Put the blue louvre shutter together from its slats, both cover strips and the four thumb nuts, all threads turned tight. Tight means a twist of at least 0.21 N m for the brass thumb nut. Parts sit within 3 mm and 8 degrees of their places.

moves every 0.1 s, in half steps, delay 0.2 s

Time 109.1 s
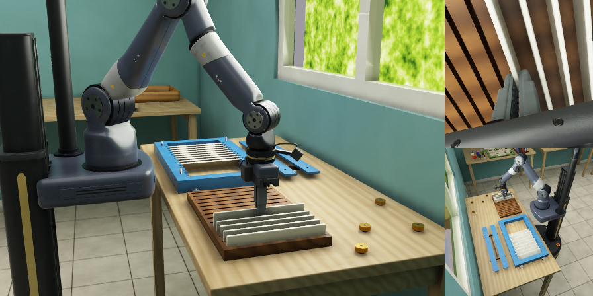C514 R523608512500600500528500404005e477483536

R483440562506500502500
R475452586514500503500
R470466603520500504500
R468476609525500506500
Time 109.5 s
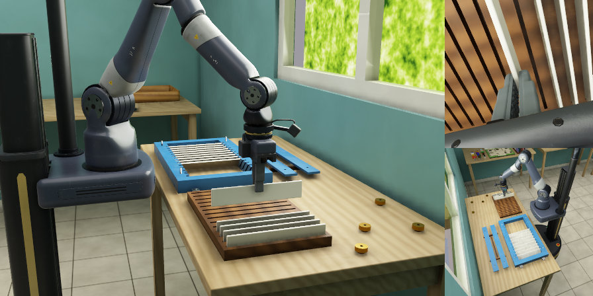C514 R522596517500600501528501404005e469474543

R470486609527500508500
R470492611527500508500
R469496613527500506500
R469500613529500506500
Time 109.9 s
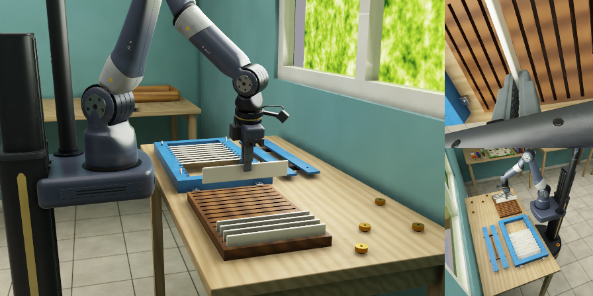C514 R515589538496599515527516405005e463469550

R468504611529500506500
R470506609527502506500
R470510611527502506500
R470512611529500506500
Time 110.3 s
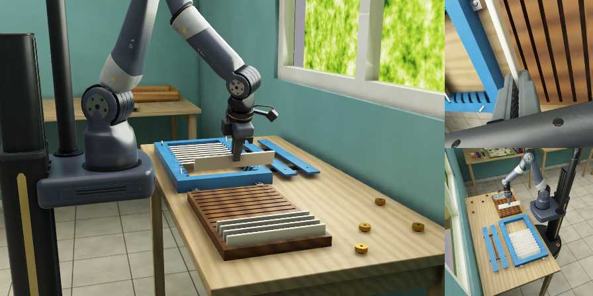C514 R508589565491593536526537411005e462468556

R470514609529500506500
R470518609527502506500
R472522606527502506500
R472526602527500506500
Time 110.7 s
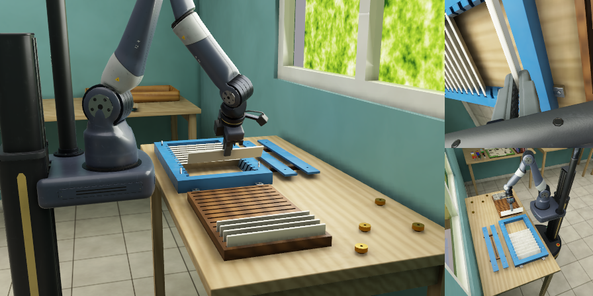C514 R501591589487584553523555420005e466470561

R475528590520500504500
R480530578512500503500
R485530559506500502500
R489526541
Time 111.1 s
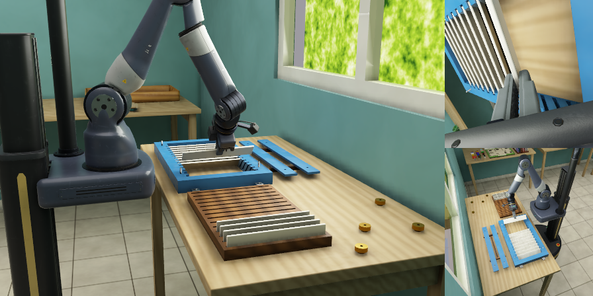C514 R496596608484574566520568429005e474475569

R493516519
R498504504
hold
hold
